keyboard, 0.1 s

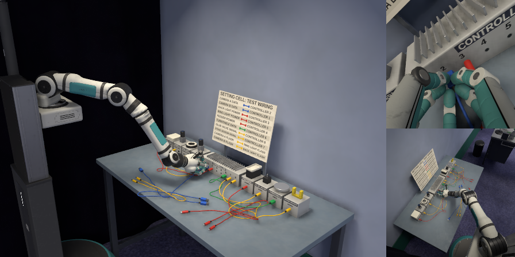R 54 885 1816, 68 45 58, -35 89 -28, 13, tips 0 -15 146, 14 -5 146, 9 10 145, -10 11 145, -14 -5 146. Base. Camera 1748, 0 34 94, 100 0 0

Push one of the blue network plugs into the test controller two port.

> z19 index 1 0 0 middle 2 3 0 ring -2 3 0
